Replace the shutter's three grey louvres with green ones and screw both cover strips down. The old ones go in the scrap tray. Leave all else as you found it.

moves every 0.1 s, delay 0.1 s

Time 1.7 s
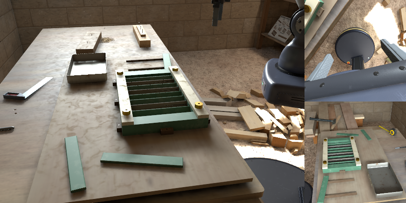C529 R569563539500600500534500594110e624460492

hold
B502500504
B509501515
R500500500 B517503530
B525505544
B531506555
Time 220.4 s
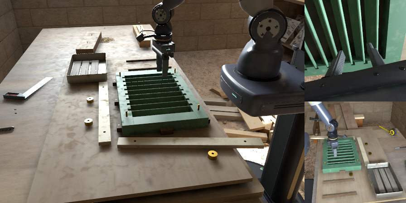C529 R506601493499600500456499590051e550471483

R454496492500471500500
R452500491500473500500
R452500491500473500500
R452500491500472500500
R451500491499472501500
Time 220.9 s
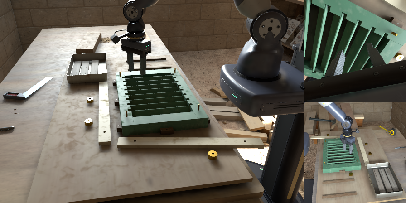C529 R480600488500600501416500554051e537480480

R452500491499473501500
R452501491500472501500
R455508491500470500500
R461516492500468500500
R474522495500473501500
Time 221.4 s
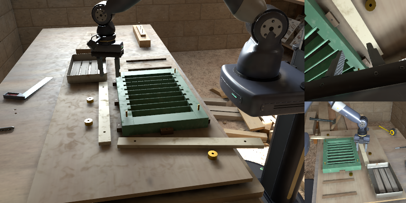C529 R455603483501600500400501502051e522495478

R489522499500480501500
R498514500499489501500
R500505500499496501500
hold
R501500500
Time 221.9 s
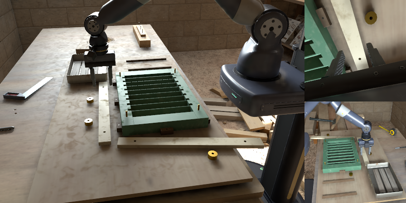C529 R452610483500600500401500483051e519500478

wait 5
R502499500
hold
hold
hold
R502500491
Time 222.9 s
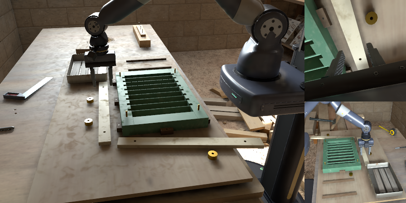C529 R452610483500600500401500483051e519500478

R504502480
R506504468
R507505462
R508506458
R507506459500500500500
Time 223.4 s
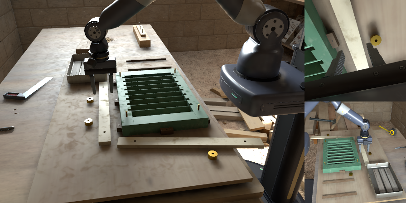C529 R455613466500600500401500483051e519499469

R506504466
R506503475
R504501487500500500500
R501500496
hold
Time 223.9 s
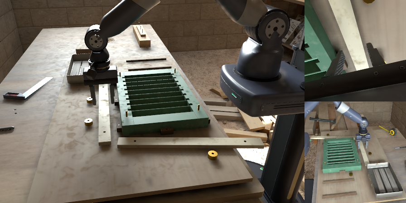C529 R457614454500600500401500483051e519499462

hold
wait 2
R501504500
R501510500
R501512500
R501510501
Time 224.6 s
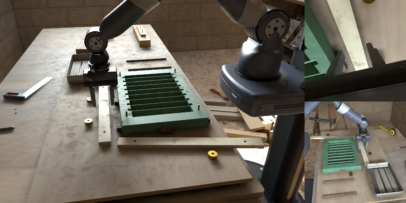C529 R457617454500600500401500483051e518502462

R501506501
hold
hold
R501500500500500500460
R501500500500500500460
R500499500500500500460
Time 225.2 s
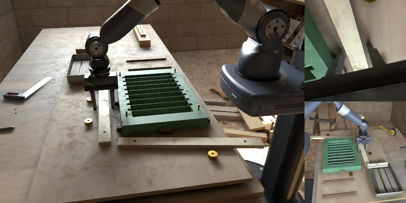C529 R457620454500600500401500483051e517503462

hold
R501499501
R501500501500500500460
R501499501500500500460
hold
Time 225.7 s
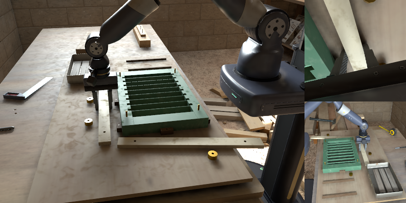C529 R457620454500600500401500483035e517503462

hold
hold
R501488500
R501475500
R501462500
R502456502
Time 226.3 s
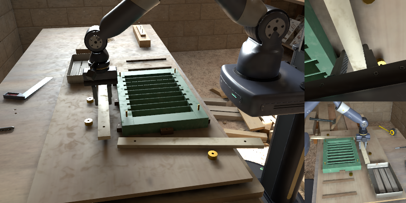C529 R457611454500600500401500483035e521497462

R510458508
R521468516
R530484523
R533498526
R525510519
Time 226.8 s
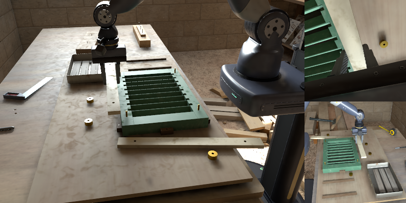C529 R468598463500600500401500483035e532484468

R513516509
R505514503
R501506501
hold
hold
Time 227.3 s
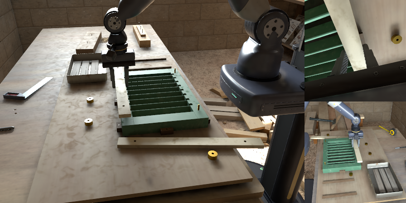C529 R471603466500600500401500483035e531485468

hold
R504499501
R506499502
R506500502
R504502501
R502503500
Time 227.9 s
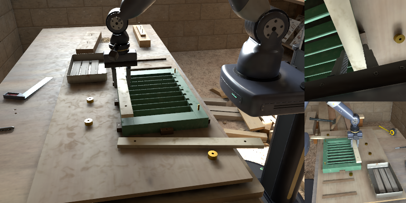C529 R473604466500600500401500483035e531484469

R501503500
R501504501
R501505501
R501504500
hold
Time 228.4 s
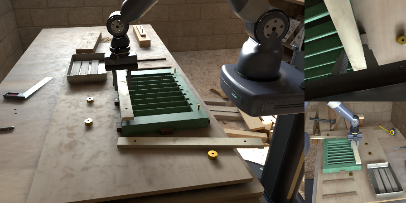C529 R473607466500600500401500483035e530486469

hold
hold
R500502501
R500506501
R501508500
R501507500500500500513
